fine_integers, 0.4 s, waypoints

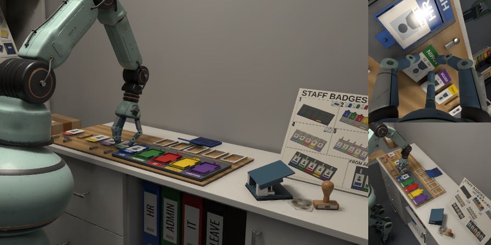R 394 54 37, -30 0 -95, -48 87 15, 41, tips 0 -31 146, 20 11 144, -24 19 146. Base. Camera -708 -1054 477, 78 58 -23, 60 -80 2
39355,5421,3711,7394,-27483,-1090,4054,0,-3118,14641,1996,1140,14357,-2422,1877,14615,0,0,0

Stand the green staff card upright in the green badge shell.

39342,5310,5740,7394,-27482,-1093,2577,0,-2487,14452,1969,1112,14344,-1865,1075,14346,-42,63,3
